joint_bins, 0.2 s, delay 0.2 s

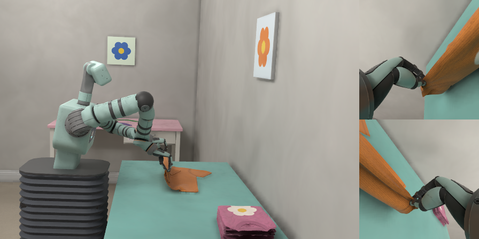R joints 122 35 -124 121 -164 94 -76, 505 -99 112, 26 -20 -94, 95 -9 28, 0, tips 17 28 105, 18 42 105, 4 37 105. L joints 26 68 -33 133 25 -97 98, 499 329 112, 43 33 -84, -87 -10 -48, 0, tips 12 -34 105, 18 -45 105, 4 -38 106. Torso joints 192. Base. Camera 408 -2089 656, 7 99 -14, 100 -7 4

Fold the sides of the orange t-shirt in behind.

133 107 114 132 129 127 157 0 128 128 128 128 128 128 128 128 128 117 128 123 131 114 129 134 0 128 128 128 128 128 128 128 128 128 127 128 128 128
